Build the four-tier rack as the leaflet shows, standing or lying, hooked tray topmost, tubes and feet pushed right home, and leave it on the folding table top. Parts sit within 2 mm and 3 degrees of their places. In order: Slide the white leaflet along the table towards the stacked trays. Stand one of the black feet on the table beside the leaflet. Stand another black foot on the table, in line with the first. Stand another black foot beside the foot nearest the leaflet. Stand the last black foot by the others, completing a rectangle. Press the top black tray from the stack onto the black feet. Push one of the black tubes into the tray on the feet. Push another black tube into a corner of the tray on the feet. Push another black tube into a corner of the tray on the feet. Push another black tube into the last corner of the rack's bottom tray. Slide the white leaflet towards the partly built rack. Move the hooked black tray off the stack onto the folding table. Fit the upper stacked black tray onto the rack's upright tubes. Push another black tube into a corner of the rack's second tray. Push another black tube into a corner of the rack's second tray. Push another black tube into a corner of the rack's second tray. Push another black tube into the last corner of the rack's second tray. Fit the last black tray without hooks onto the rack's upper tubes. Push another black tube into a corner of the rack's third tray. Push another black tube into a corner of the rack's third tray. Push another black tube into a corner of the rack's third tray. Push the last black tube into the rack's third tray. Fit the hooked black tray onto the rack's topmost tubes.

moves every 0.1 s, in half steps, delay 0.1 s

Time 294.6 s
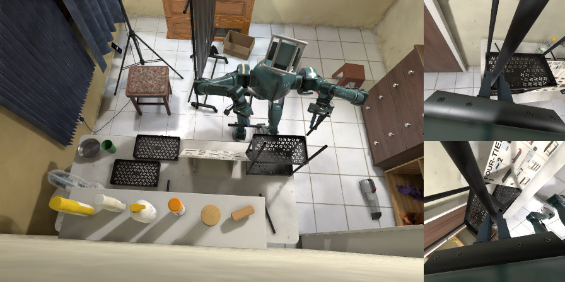C567 R552792398535584458445554564013e488791460 L641789391478564427404500528013e717790443

R510488499485482520500 L498492501
R512484498482480521500 L496494499
R513482496480480521500 L496500499
R513482496480478523500 L496506499
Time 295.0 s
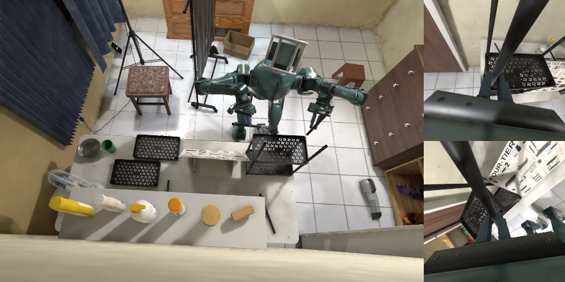C567 R554790397529584453431552551013e490789458 L640788391478565427404500528013e716789443

R516482497482478523500 L498510501
R518482496482480523500 L500510500
R516482497480480523500 L500510500
R516482497480478523500 L500512500
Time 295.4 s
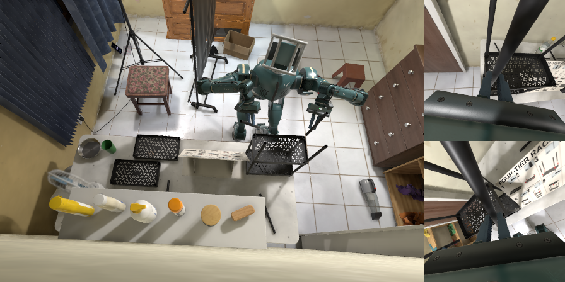C567 R557786396522581446416544531013e493786456 L640789391478564427404500528013e716790442

R516484497482478523500 L500512500
R518486496482478523500 L500510500
R518486496480480523500 L500510500
R518488496480480523500 L498512501
